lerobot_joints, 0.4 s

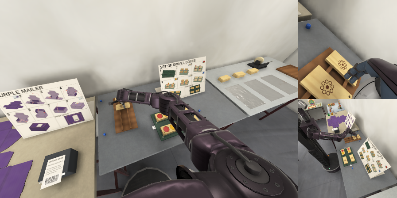R joints 64 12 -84 64 33 -60 66, 620 -5 68, 0 0 -100, 100 -2 0, 64, tips 13 1 105, 20 78 106, 6 78 106, -9 34 55, -18 33 50. Torso joints 708. Base. Camera 125 -29 646, 62 -22 -76, -33 -94 0
{"j1.pos": 63.8, "j2.pos": 12.4, "j3.pos": -83.8, "j4.pos": 64.3, "j5.pos": 32.8, "j6.pos": -60.2, "j7.pos": 65.9, "grip.pos": 80, "thumb_x.pos": 12.5, "thumb_y.pos": 0.6, "thumb_z.pos": 104.5, "index_x.pos": 20.1, "index_y.pos": 77.5, "index_z.pos": 105.6, "middle_x.pos": 5.6, "middle_y.pos": 77.9, "middle_z.pos": 105.5, "ring_x.pos": -8.6, "ring_y.pos": 33.9, "ring_z.pos": 55.4, "little_x.pos": -17.7, "little_y.pos": 33.1, "little_z.pos": 49.8, "t1.pos": 708.2, "forward.pos": 0.0, "left.pos": 0.0, "turn_left.pos": 0.0}

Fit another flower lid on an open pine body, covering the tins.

{"j1.pos": 61.3, "j2.pos": 4.6, "j3.pos": -83.7, "j4.pos": 48.2, "j5.pos": 31.0, "j6.pos": -52.5, "j7.pos": 64.3, "grip.pos": 80, "thumb_x.pos": 12.5, "thumb_y.pos": 1.0, "thumb_z.pos": 104.5, "index_x.pos": 20.1, "index_y.pos": 77.7, "index_z.pos": 105.6, "middle_x.pos": 5.5, "middle_y.pos": 77.6, "middle_z.pos": 105.6, "ring_x.pos": -8.6, "ring_y.pos": 33.8, "ring_z.pos": 55.4, "little_x.pos": -17.4, "little_y.pos": 33.2, "little_z.pos": 50.0, "t1.pos": 708.2, "forward.pos": 0.0, "left.pos": 0.0, "turn_left.pos": 0.0}
